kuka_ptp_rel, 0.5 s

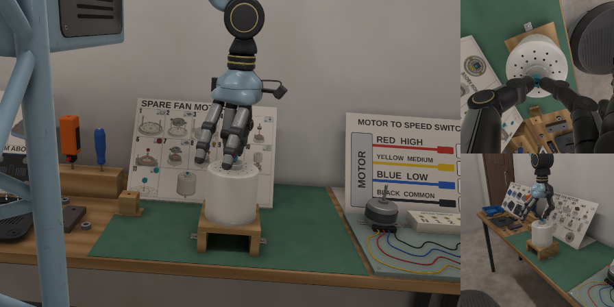R joints -13 63 -46 117 -101 -41 -69, 563 -234 1015, -1 0 -100, -94 33 1, 5, tips 0 -15 175, 30 111 167, 0 13 177, -30 112 167. Torso joints 798. Base. Camera -286 -278 1285, 95 6 -32, 9 -99 6

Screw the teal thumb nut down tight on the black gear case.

PTP_REL {A1 2.52, A2 -1.91, A3 2.94, A4 -0.23, A5 -2.83, A6 2.49, A7 -29.11}
GRIP(0.0)
